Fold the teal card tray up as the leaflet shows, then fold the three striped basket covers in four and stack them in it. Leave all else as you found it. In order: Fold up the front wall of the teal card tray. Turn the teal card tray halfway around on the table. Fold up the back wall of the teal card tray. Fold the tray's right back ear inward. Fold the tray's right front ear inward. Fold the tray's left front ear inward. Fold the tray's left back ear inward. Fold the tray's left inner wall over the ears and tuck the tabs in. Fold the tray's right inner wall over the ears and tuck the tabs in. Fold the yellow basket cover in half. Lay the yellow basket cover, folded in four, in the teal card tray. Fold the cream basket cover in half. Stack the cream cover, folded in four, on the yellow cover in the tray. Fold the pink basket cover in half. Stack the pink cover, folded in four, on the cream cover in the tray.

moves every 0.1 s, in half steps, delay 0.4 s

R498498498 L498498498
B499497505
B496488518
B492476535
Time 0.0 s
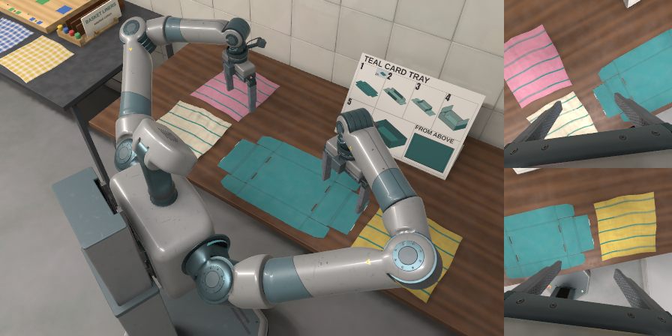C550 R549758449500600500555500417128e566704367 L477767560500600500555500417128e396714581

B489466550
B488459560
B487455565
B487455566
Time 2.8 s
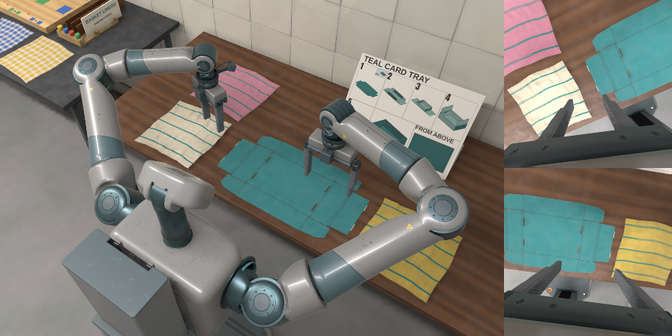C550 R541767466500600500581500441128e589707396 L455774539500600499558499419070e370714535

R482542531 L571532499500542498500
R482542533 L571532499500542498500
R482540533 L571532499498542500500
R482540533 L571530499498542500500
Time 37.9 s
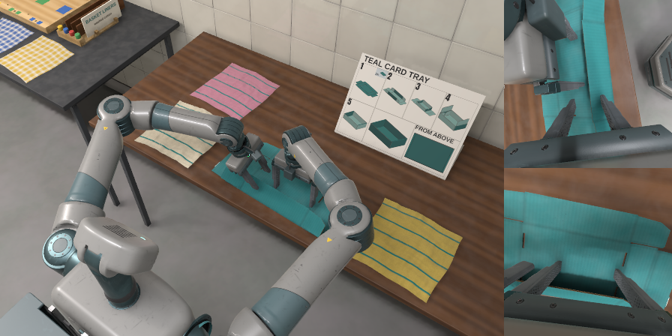C550 R520809487500600500581500441128e546734406 L493801499532594508443527423060e388731508

L471474460492500509500
L463484448487498514500
L462498444483498517500e507490497
L461516446480500519500
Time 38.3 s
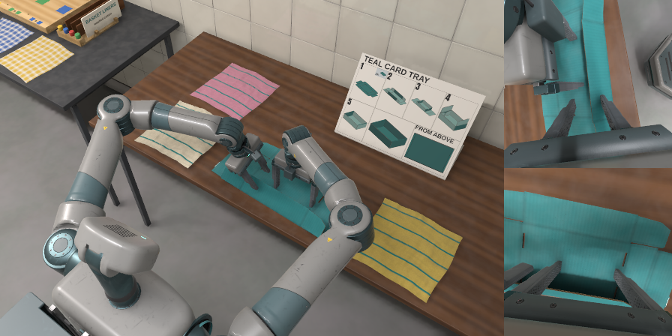C550 R520809487500600500581500441128e546733406 L492800498532594509442526423060e388731508

L466526453482500519500
L475522469487500514500
hold
hold
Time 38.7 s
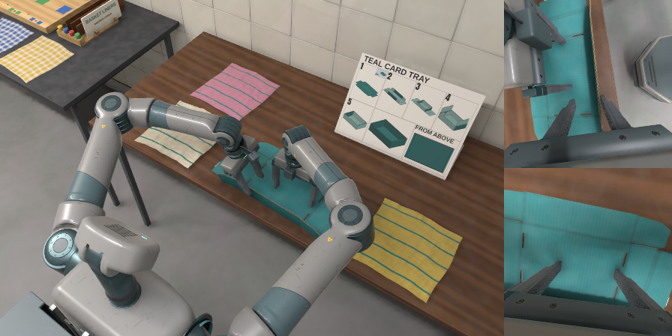C550 R520809487500600500581500441128e546733406 L486798490524597501442516420060e387728507

hold
hold
R505480493498502500500
R510448490
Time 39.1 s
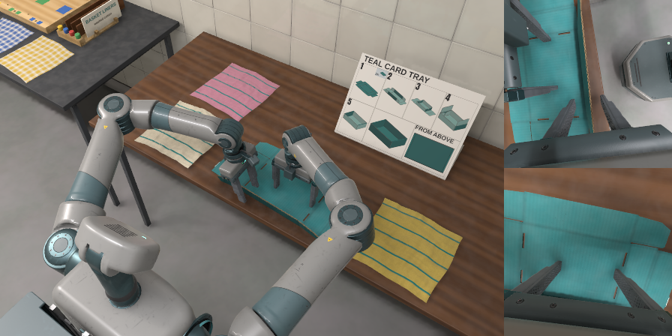C550 R520809487500600500581500441128e546733406 L482801485517598494441506420060e388730507

R515416483500504500500
R519402477502504500500
R526408470502506500500
R533422467e514458470
R540438463
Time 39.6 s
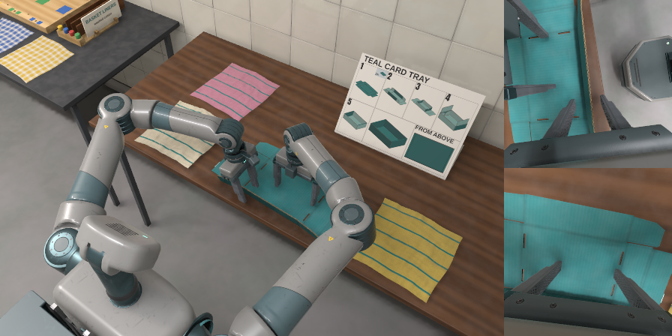C550 R521805486500600499580499440128e546732406 L482801485517598494441505420060e388730507

R547448456 L503500496
R555456445500498500500 L514502490501502504500
R563460436 L528502483502502509500
R572466430500496500500 L542504473506502513500
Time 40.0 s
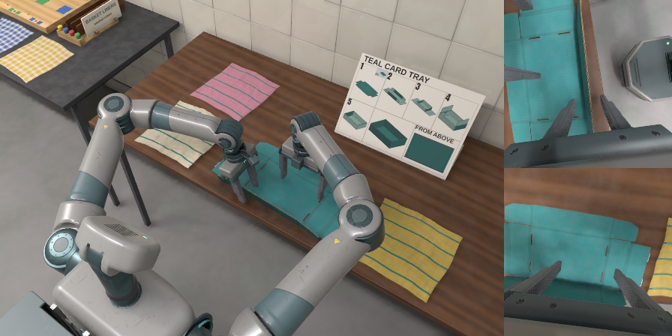C550 R525789482500600500578500438128e549723400 L482801485517598494441505420060e388729507

R577470423 L548504470508502514500
R583474418498496500500e541494424 L551506469507504516500e595490471
R585478416e539496420 L551506469505504515500e594490467
R587482415e537502420 L548504470506504513500
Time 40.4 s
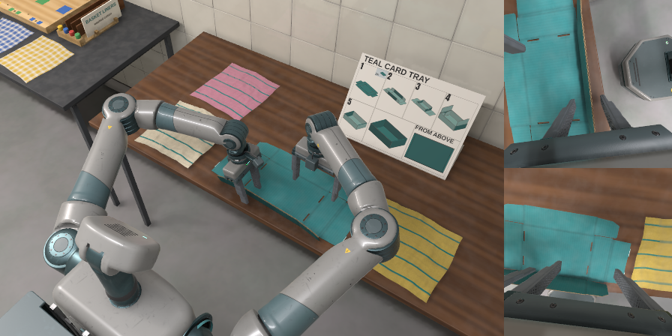C550 R535782473500600501579501438128e554719391 L485802484514599494440504420060e392729507

R585486416500498500500e535508419 L542504473506502511500
R583490418e531510422 L528502483505502507500
R575494425498498500500e525510431
R550496448
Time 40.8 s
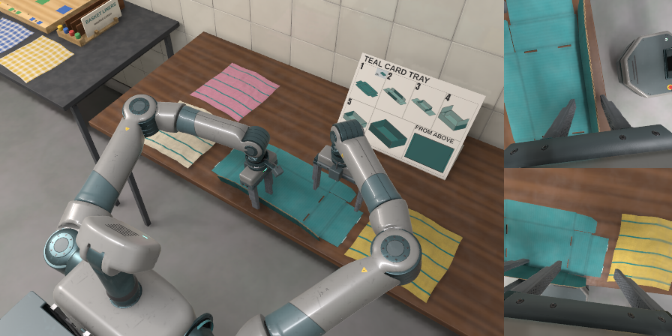C550 R550778459500600500580500440128e562718377 L494803479505600498438501422060e407727502

R523496474 L496498499500500500500
hold
hold
hold
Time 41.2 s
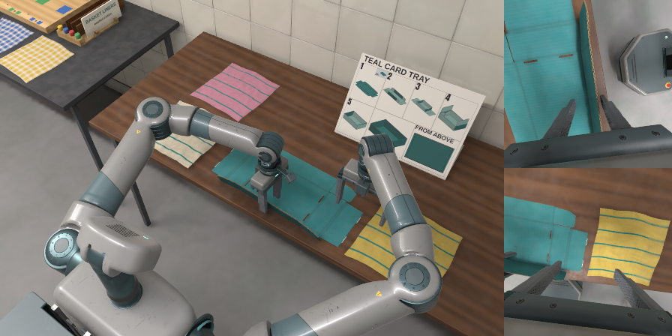C550 R565776445499600500581501441128e568719362 L499803476500600500437500422060e417726498

L498498500
hold
hold
R496496501 L496498501
hold
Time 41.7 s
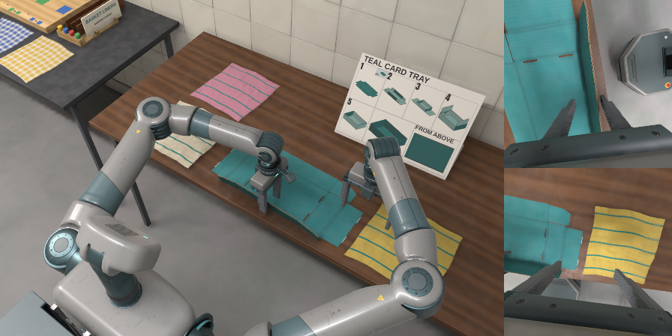C550 R566776443500600499581500441128e569719359 L499803476500600500437500422060e417726498

hold
L498498500
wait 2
L498498500500500500495
hold
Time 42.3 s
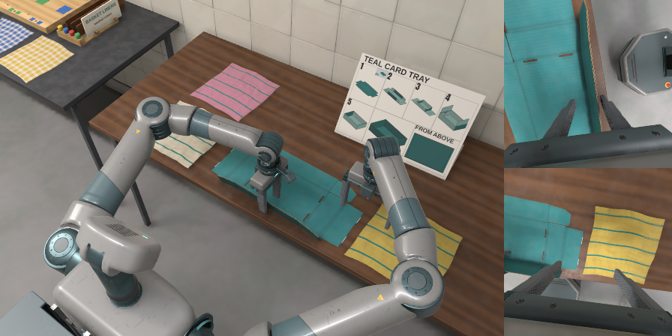C550 R566776443500600499581500441128e569719359 L499803476500600500437500422060e417726498

hold
L498498500500500500495
hold
L496498499500500500495
hold
L498498500500500500495
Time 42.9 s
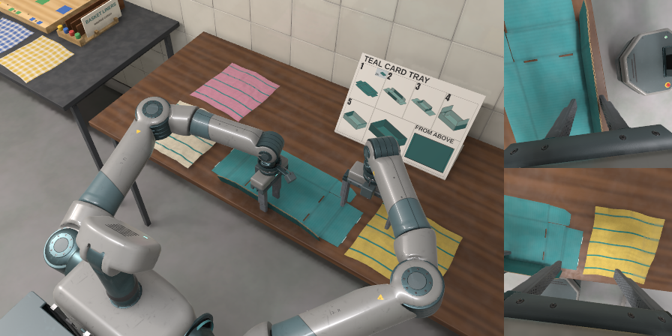C550 R566776443500600499581500441128e569719359 L499803476500600500437500422055e417726498

R496498499 L498498500
L498498500500500498495
hold
L498498500500500500495
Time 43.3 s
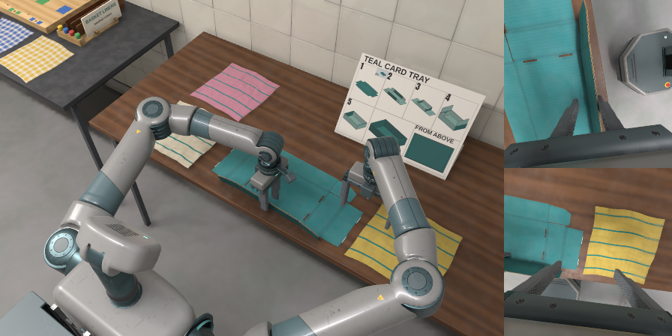C550 R566776443500600499581500441128e569719359 L499803476500600500437500422045e417726498

L498498500500500500500
L498498500500500500495
hold
L496498499500500500495
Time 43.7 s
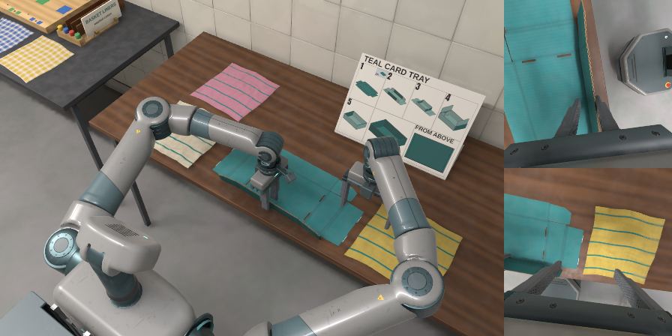C550 R566776443500600499581500441128e569719359 L499803476500600500437500422035e417726498

hold
L498498500500500500495
hold
L498498500500500500495
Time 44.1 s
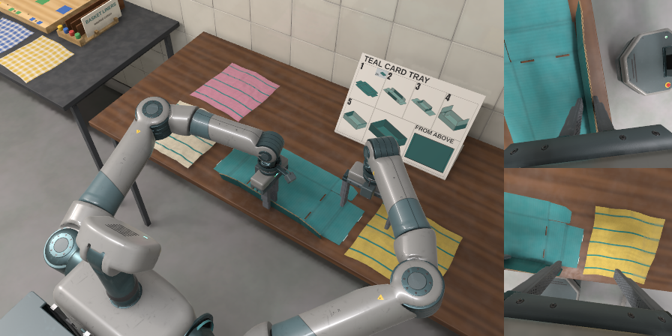C550 R566776443500600499581500441128e569719359 L499803476500600500437500422025e417726498

hold
L496500497500500500497
hold
L496502497500500500497
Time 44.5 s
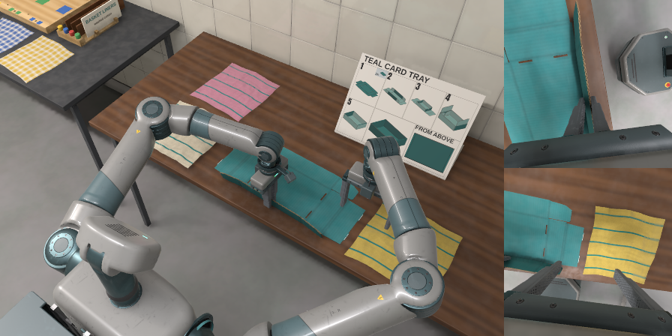C550 R566776443500600499581500441128e569719359 L499803476500600500437500422016e417726498

hold
L498502500498500500497
hold
hold
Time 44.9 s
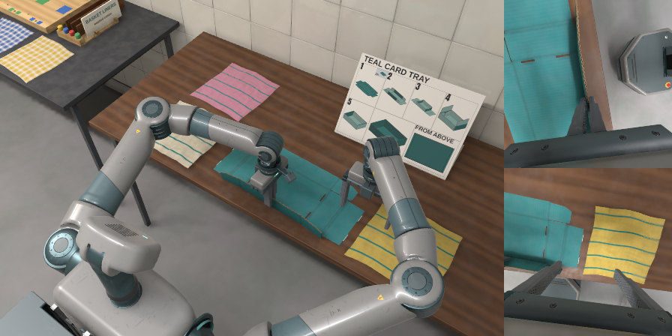C550 R566776443500600499581500441128e569719359 L499803476500600501437500422008e417726498

L498502500500500500505
hold
hold
hold
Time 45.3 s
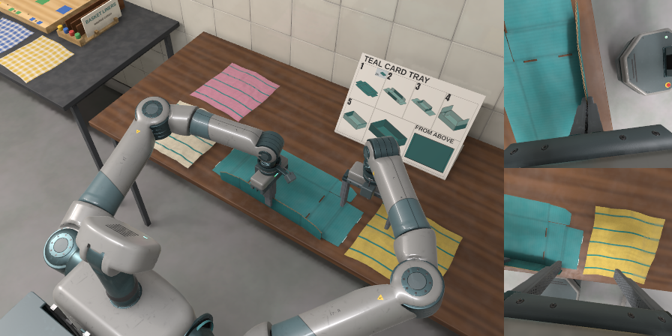C550 R566776443500600499581500441128e569719359 L499803476500600500437500422002e417726498

hold
L503500494500490500500
L510500492500478500500
L514500488500468500500
L516498489500464500500
L516498491500464500500
L514498492498462500500
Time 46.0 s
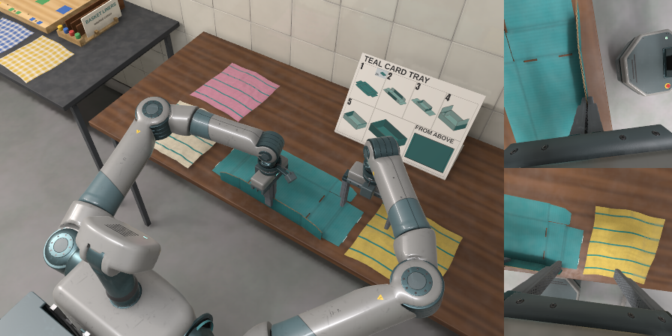C550 R566776443500600499581500441128e569719359 L499803476500600500438500421002e418726498

L513498494498462500500
L515498497500462498500e518496489
L514498499500462498500e516494489
L516498501500460498500e516494489
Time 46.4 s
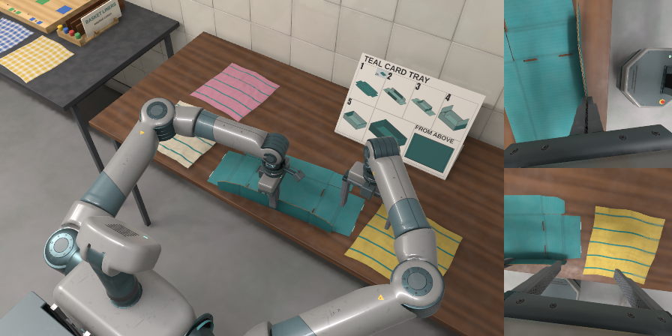C550 R566776443500600499581500441128e569719359 L503803474500600500457500410003e421725496

L516498503500458500500
L517498505500458500500
L519498506500458500500
L521498506500456500500
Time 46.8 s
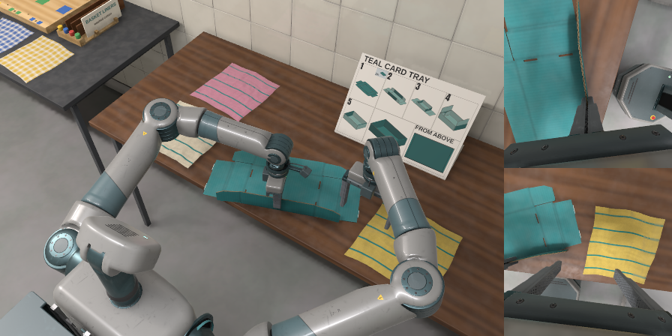C550 R566776443500600499581500441128e569719359 L505803474500600500479500402003e423724494

L523498506500456500500
L525498507500456500500
L527498509500456500500
L527498509500454500500e528502481
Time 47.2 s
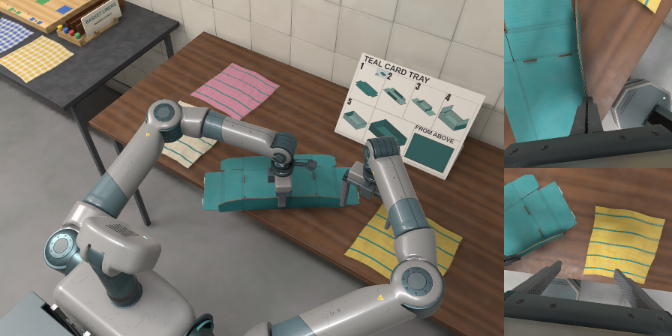C550 R566776443500600499581500441128e569719359 L509803475500600500504500400002e426724493

L526498511500454500500e528500481
L528498513500454498500e526502482
L526498513500454498500e523506484
L524500515500452498500e523508484
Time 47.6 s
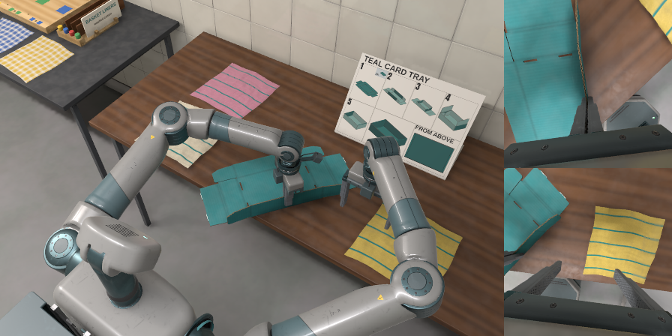C550 R566776443500600499581500441128e569719359 L514803476500600500531500405002e430724490

L520498514500452498500e521506486
L518498514500452498500e519506487
L514498515500452498500e516504489
L512498514500452498500
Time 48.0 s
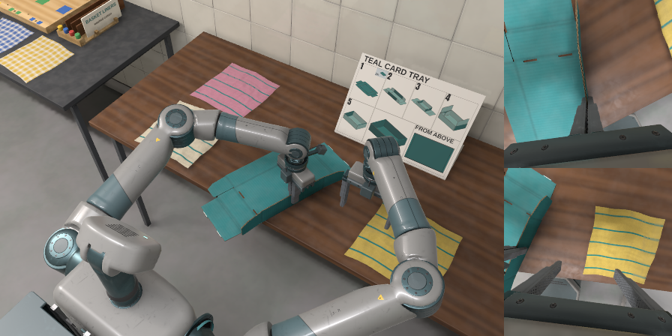C550 R566776443500600499581500441128e569719359 L519803478499600500556500417002e435724487

L508498514500452498500
L506498513500452500500
L501498514500454500500
L499498514500454500500
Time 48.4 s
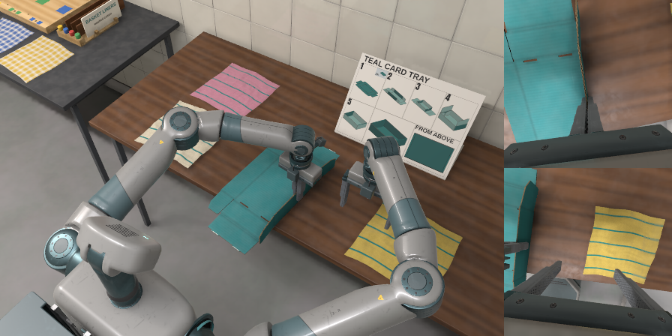C550 R566776443500600499581500441128e569719359 L522803481500600500578500437002e437724485

L495498513500454498500
L493498515500452498500e500496500
L489498514500452498500
L487498514500454500500
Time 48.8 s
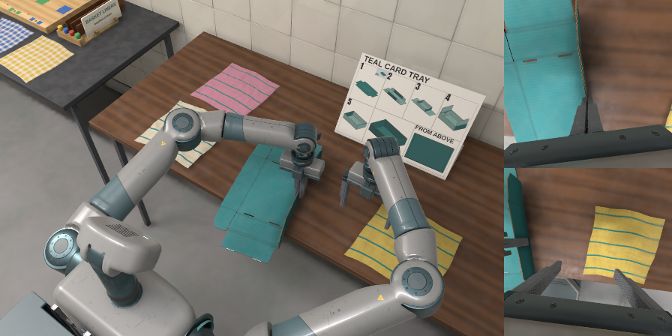C550 R566776443500600499581500441128e569719359 L523803483500600500591500458002e439724484

L485498514500456500500
L485498515500456500500
L483498515500456500500
L483498513500456500500
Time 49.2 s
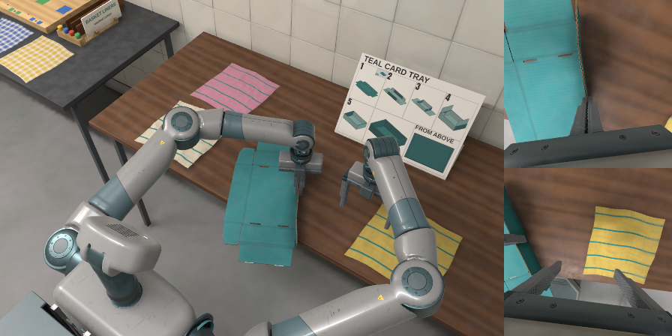C550 R566776443500600499581500441128e569719359 L523803486500600500599500489002e438723484

L481498513500456500500e491490502
L479498512500458498500e491490506
L479498514500458498500
L479498514500458500500
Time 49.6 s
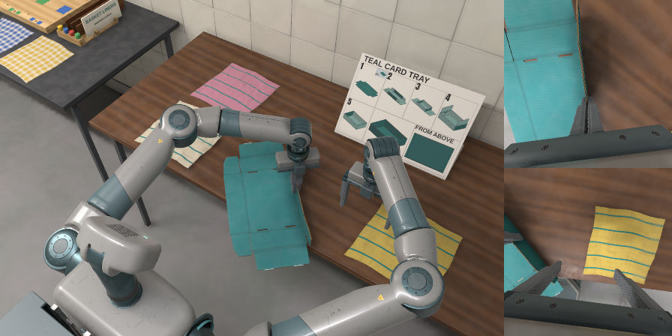C550 R566776443500600499581500441128e569719359 L521803488500600500599500513003e436722485

L479498514500460500500
L477498514500460500500
L477498514500462500500
L477498512500462500500
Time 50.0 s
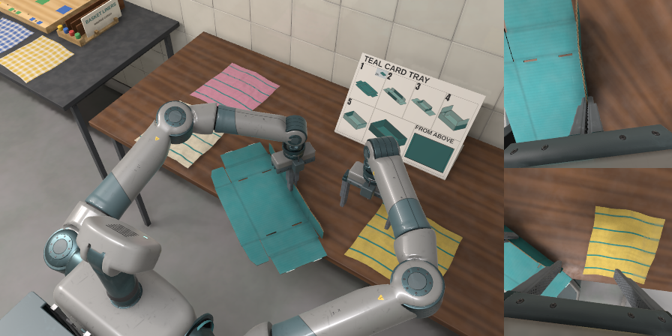C550 R566776443500600499581500441128e569719359 L517803491500600500591500541002e433720487

L479498512500464500500e487492504
L479498512500466500500
L479498514500466500500
L479498512500468498500
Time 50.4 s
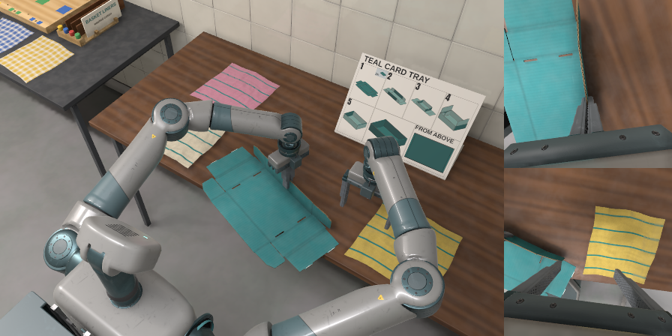C550 R566776443500600499581500441128e569719359 L514803493500600500581500559003e431719488

L484498509500478498500
hold
L496498501500496500500
hold
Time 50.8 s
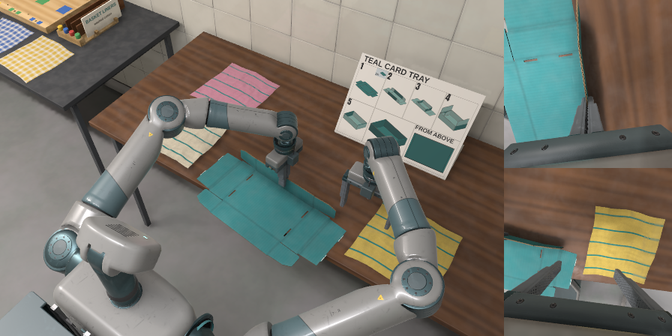C550 R566776443500600499581500441128e569719359 L511803496500600500565501576003e428717489

hold
L500498502502500500540
L501496504502500500540
L503494507500500500540
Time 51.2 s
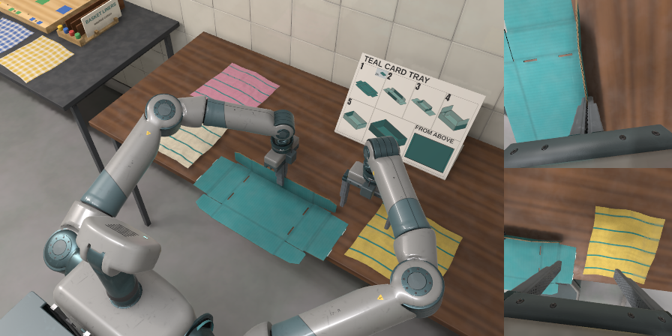C550 R566776443500600499581500441128e569719359 L509803497500600500559500581002e426716490

L501488506500500500518
L497460506
L493432505
L489416504e490462490
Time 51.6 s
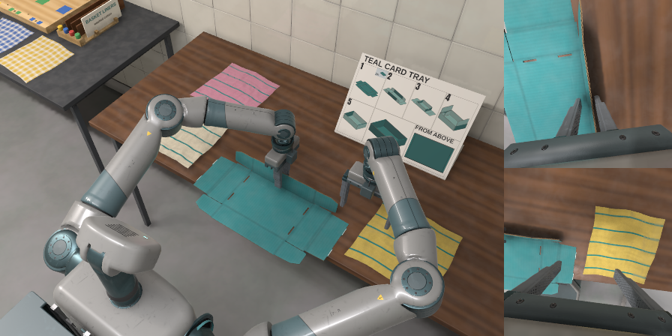C550 R566776443500600499581500441128e569719359 L510803497500600500559500581042e427716490

L483424505500502498460e485462493
L475444505502510498460
L466468506504522499465
L453484503504530499500
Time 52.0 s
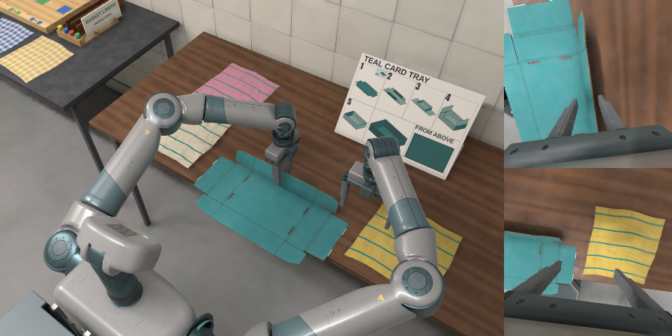C550 R566776443500600499581500441128e569719359 L510796498500600500559500581050e426714489

L439488499504536499500
L423490496504538499500
L414492492507538497500
L407492487507540497500
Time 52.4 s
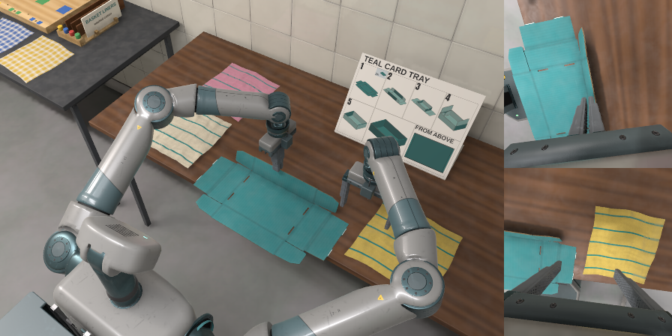C550 R566776443500600499581500441128e569719359 L505787499501600502565498576000e422707489

R494498501 L404492482507540497500e406482523
R468498510 L406494478506542499500e411486518
R439500521 L415496474506542499500e420490516
R415502531 L426500470508542500500e435494510
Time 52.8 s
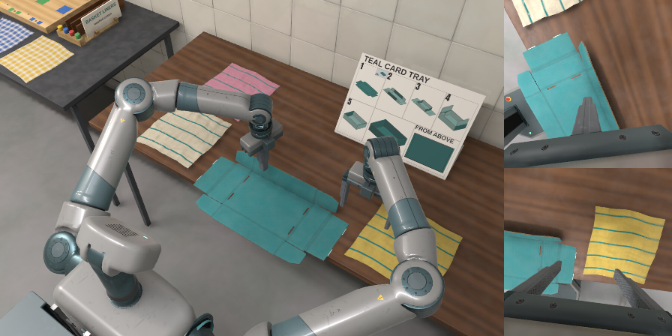C550 R566776443500600499581500441128e569719359 L493786499503600505580495559000e409704494

R404506535 L439500466510542500500
R397510538 L448502460514542503500
R395514539 L456504453516542503500
R394520543e474498564 L463508448516542501500
